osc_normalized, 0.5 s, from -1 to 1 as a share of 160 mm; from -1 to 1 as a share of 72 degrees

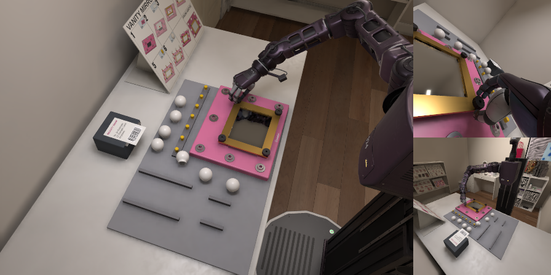R 482 -279 64, 17 19 -97, 63 74 26, 28, tips 8 20 104, 22 59 105, 6 63 105, -9 36 48, -18 35 43. Base. Camera 374 517 943, 15 -55 -82, -95 -32 4

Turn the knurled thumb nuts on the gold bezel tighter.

[-0.106, 0.007, 0.148, -0.009, 0.001, 0.181, 0.10, 0.010, 0.006, 0.001, -0.006, 0.004, 0.000, -0.006, -0.018, -0.001, 0.001, -0.002, 0.016, -0.005, -0.003, 0.021, 0.000, 0.000, 0.000]
